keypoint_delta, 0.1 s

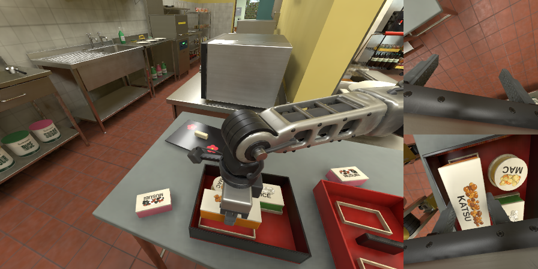R 66 346 171, 0 100 0, 20 0 98, 52. L -450 180 190, 0 100 0, -86 0 -52, 110. Base. Camera 430, 0 62 78, 100 0 0

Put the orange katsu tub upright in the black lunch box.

R500525501501500504499500496 B500500500
